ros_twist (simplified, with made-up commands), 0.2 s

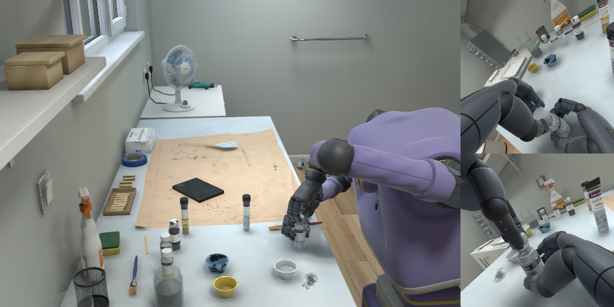R 449 29 45, -10 92 -37, 99 12 3, 27, tips 17 17 105, 26 60 106, 7 60 106. L 450 33 113, 1 0 -100, -68 -73 -1, 19, tips 17 -21 106, 26 -55 107, 7 -55 107. Camera 723 1364 828, -4 -93 -35, -100 5 -1

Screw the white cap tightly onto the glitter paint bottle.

right_twist: {linear: {x: -0.002, y: 0.000, z: 0.001}, angular: {x: 0.00, y: 0.00, z: 0.00}}
right_gripper: {position: 0.012}
right_thumb: {thumb_x: 0.000, thumb_y: 0.000, thumb_z: 0.000}
right_index: {index_x: 0.000, index_y: 0.000, index_z: 0.000}
right_middle: {middle_x: 0.000, middle_y: 0.000, middle_z: 0.000}
left_twist: {linear: {x: 0.000, y: -0.003, z: -0.023}, angular: {x: 0.00, y: 0.00, z: -0.35}}
left_gripper: {position: 0.004}
left_thumb: {thumb_x: -0.006, thumb_y: 0.000, thumb_z: -0.004}
left_index: {index_x: 0.000, index_y: 0.000, index_z: 0.000}
left_middle: {middle_x: 0.000, middle_y: 0.000, middle_z: 0.000}
